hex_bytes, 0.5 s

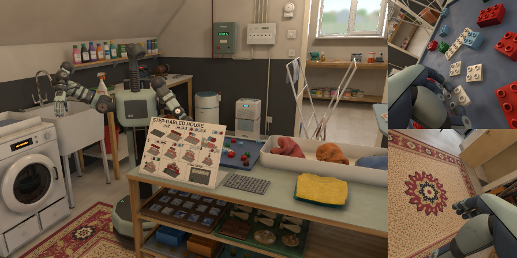R -709 410 1581, 0 100 0, 11 0 -99, 81, tips 13 -10 103, 18 89 104, 3 90 105, -11 90 102. L 32 661 1650, -1 100 2, -78 0 -63, 16, tips 14 -19 91, 14 -58 92, 5 -37 55, -9 -35 49. Base. Camera 701, -1 31 95, 100 2 0

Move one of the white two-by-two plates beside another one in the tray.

80080080080080080000080080080080080080080080080080080080081080D832800800800FC7800800800800800800800800800800800800800800800
